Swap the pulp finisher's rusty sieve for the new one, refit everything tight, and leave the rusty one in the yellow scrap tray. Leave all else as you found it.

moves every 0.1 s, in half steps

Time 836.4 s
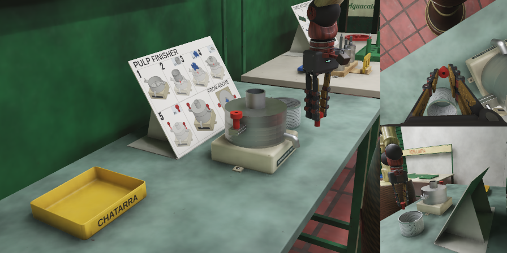C521 R587603529501600500413501452027e610450473

R508558498
R503536497
R501522497
hold
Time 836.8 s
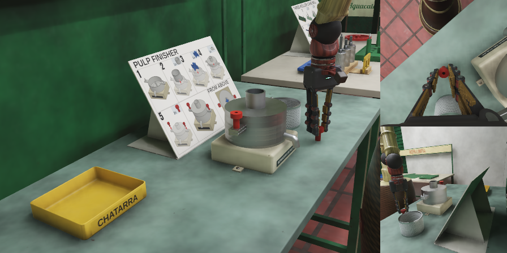C521 R588614529501600500406501465027e608455479

hold
R501498497
hold
hold
hold
R501496497500500500519
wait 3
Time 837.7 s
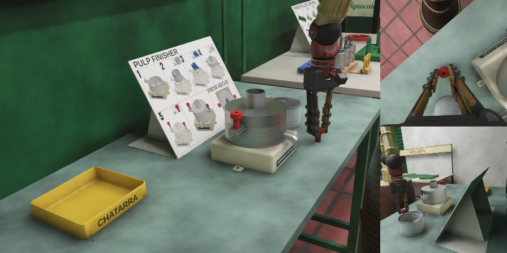C521 R588615529501600500407501464027e608455479

hold
hold
hold
hold
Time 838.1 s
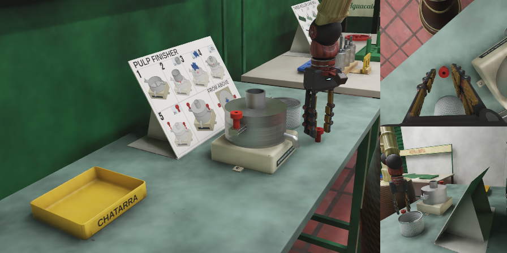C521 R588615528501600500407501464045e608455479

hold
hold
R501480497
R501460497500502500500
R498424494500506500500
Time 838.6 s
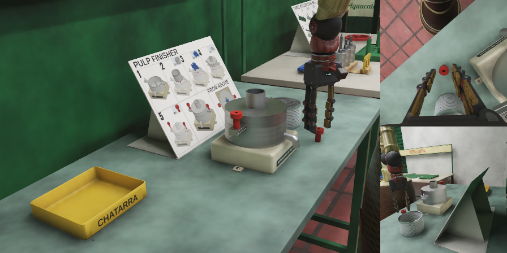C521 R588611529501600500406501465046e609453477

R491396490500516500500
R476376483500538500500
R459376471500560500500
R439384459500582500500
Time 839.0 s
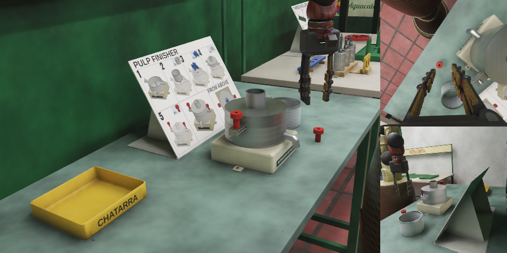C521 R584589525500600501401501489046e613442460

R425398450498596501500
R415418443499602503500
R410434442499604503500
R409450439499604503500
